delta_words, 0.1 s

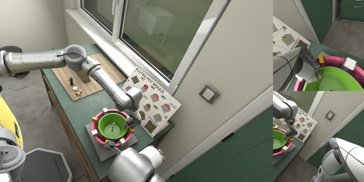R 136 534 171, 0 100 0, 79 0 62, 104, tips 9 -10 133, 25 112 135, 6 113 135, -11 113 131. L 108 757 447, -45 88 -17, -89 -46 -4, 0, tips 17 -40 134, 18 -57 135, 7 -49 68, -11 -47 61. Base. Camera 867, 15 70 70, 98 -22 0

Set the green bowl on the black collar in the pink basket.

R right 0m500500500 L right 0t500503499i499494499m500501500r500500500
